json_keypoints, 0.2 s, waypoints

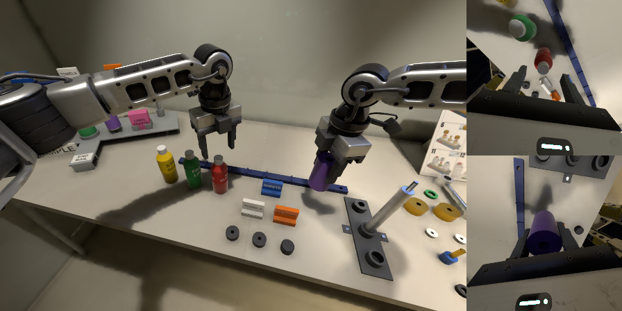R 440 -226 154, 0 0 -100, -99 -11 0, 51. L 501 39 171, 1 0 -100, 52 -86 0, 68. Base. Head 0 42. Camera 124 0 486, 74 0 -67, 0 -100 0
{"right": {"points": [439.9, -226.6, 273.9, 474.9, -222.3, 153.8, 404.4, -230.4, 153.9]}, "left": {"points": [500.7, 38.5, 290.7, 524.1, 1.2, 170.8, 478.6, 76.3, 170.7]}, "base": [0.0, 0.0, 0.000], "head": [-0.001, 0.733]}

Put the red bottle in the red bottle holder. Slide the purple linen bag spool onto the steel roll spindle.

{"right": {"points": [439.8, -226.5, 274.3, 472.9, -222.4, 154.3, 406.3, -230.0, 154.4]}, "left": {"points": [500.6, 39.0, 288.9, 524.0, 1.6, 169.0, 478.6, 76.8, 168.9]}}
